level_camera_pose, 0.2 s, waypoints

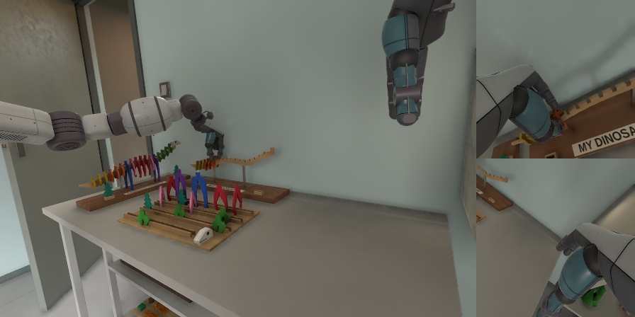R 234 12 358, 0 100 0, 51 0 86, 119, tips 21 -14 152, 30 130 154, 6 130 155. L -115 191 1110, -2 100 0, -53 -1 -85, 13, tips 21 -34 153, 24 -80 155, 9 -55 82. Base. Camera 338, -1 18 98, 100 6 0
R558503340500600500551500586119t500500500i500500500m500500500 L471548527498600500447499415013t500500500i500500500m500500500 B500500500

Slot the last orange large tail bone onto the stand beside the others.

L471543527498600500446499416017t501501500i499497500m500501509
